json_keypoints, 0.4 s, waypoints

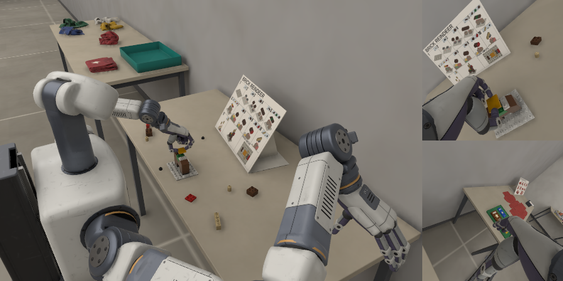R 498 -438 329, 0 0 -100, 42 -91 0, 96, tips 15 -12 123, 21 106 124, 4 106 125, -13 107 122, -28 104 102. L 449 369 96, 0 -3 -100, -100 6 0, 16, tips 17 -25 107, 18 -67 109, 6 -45 63, -10 -43 56, -22 -42 51. Base. Camera 25 -700 853, 39 75 -53, 88 -48 -2
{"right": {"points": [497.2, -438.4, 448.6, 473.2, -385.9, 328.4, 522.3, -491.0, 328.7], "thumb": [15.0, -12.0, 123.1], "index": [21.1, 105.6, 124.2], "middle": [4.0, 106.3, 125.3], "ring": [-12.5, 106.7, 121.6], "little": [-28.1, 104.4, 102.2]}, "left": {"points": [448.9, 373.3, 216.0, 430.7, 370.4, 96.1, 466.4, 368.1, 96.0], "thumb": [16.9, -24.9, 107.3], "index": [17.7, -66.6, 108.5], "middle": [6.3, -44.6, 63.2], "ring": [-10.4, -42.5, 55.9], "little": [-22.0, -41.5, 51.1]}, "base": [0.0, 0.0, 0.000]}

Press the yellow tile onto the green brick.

{"right": {"points": [497.8, -438.5, 448.5, 473.7, -386.1, 328.3, 522.7, -491.2, 328.7]}, "left": {"points": [448.8, 382.8, 198.3, 437.9, 379.6, 78.4, 458.8, 378.3, 78.3], "thumb": [16.8, -33.7, 103.4], "index": [18.9, -57.2, 104.2], "middle": [6.3, -44.9, 63.8], "ring": [-10.2, -42.4, 56.4], "little": [-21.6, -41.5, 51.2]}}
